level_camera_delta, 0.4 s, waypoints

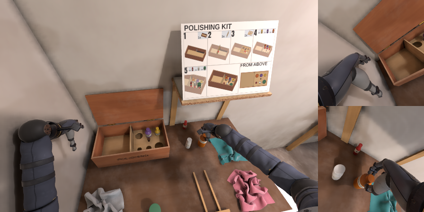R 289 707 459, 0 100 0, 0 0 100, 32, tips 15 23 125, 24 70 125, 6 70 126, -10 41 65, -21 39 59. L -381 530 339, 0 100 0, 17 0 -99, 96, tips 15 12 123, 21 -106 124, 4 -106 125, -13 -107 122, -28 -104 102. Base. Head -10 44. Camera 808, 0 70 72, 100 0 0

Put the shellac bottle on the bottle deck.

R500500500500500500488t500505500i500492500m500495500r500500500l500500500 L500500500 B500500500
